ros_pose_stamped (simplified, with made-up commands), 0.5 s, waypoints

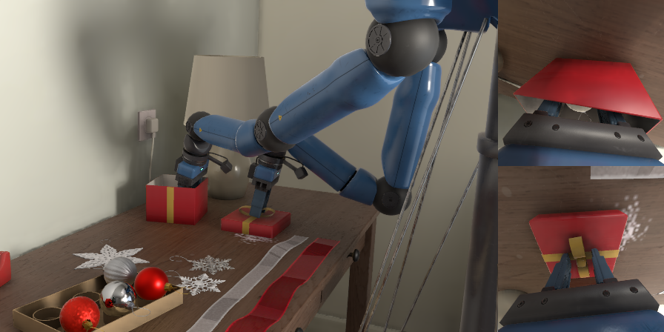R 447 -180 46, 21 2 -98, -8 100 0, 40. L 655 -185 45, 26 -17 -95, 2 99 -17, 60. Camera -16 1193 468, 33 -92 -21, -94 -34 3
right_pose: {position: {x: 0.4472, y: -0.1796, z: 0.0464}, orientation: {x: -0.038, y: 0.994, z: 0.005, w: 0.107}}
right_gripper: {position: 0.0403}
left_pose: {position: {x: 0.6554, y: -0.1853, z: 0.0454}, orientation: {x: 0.001, y: 0.987, z: -0.087, w: 0.133}}
left_gripper: {position: 0.0599}

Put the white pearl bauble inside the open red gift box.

right_pose: {position: {x: 0.4466, y: -0.1796, z: 0.0461}, orientation: {x: -0.038, y: 0.993, z: 0.005, w: 0.107}}
right_gripper: {position: 0.0123}
left_pose: {position: {x: 0.6560, y: -0.1854, z: 0.0392}, orientation: {x: 0.001, y: 0.987, z: -0.087, w: 0.134}}
left_gripper: {position: 0.0709}
